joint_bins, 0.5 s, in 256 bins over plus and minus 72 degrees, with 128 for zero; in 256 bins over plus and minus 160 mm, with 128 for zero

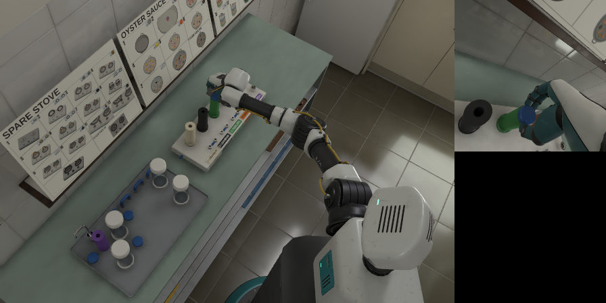R joints 9 64 60 41 -53 37, 366 -773 166, 0 -1 -100, 57 -82 0, 32, tips 15 23 124, 23 70 125, 6 70 125, -10 43 56, -22 42 51. Torso joints 452. Base. Camera 379 269 1485, -5 -51 -86, -100 -4 8

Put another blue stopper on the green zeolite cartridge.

128 128 128 128 128 128 175 128 109 129 129 145 128 128 144 129 128 127 132 128 128 131 128 128 128 128
